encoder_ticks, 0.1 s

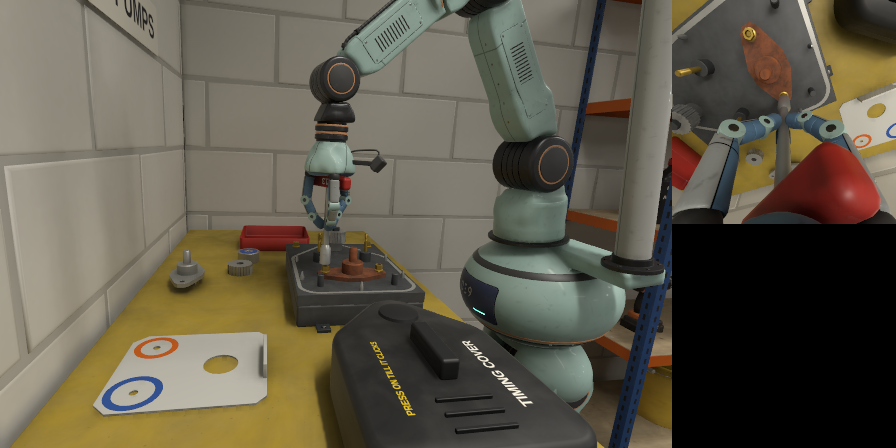R joints -8 16 110 -2 48 -24, 438 58 1017, 0 -1 -100, 84 55 0, 6, tips 0 -11 146, 10 5 146, -10 4 146. Torso joints 296. Base. Camera 555 743 1161, -19 -96 -21, -98 18 5
1960,2233,3297,2027,2588,1773,6,0,-11,146,10,5,146,-10,4,146,296,0,0,2048

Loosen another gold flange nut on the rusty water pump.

1965,2230,3299,2036,2586,2086,5,-3,6,135,-11,-9,129,9,-7,132,296,0,0,2048
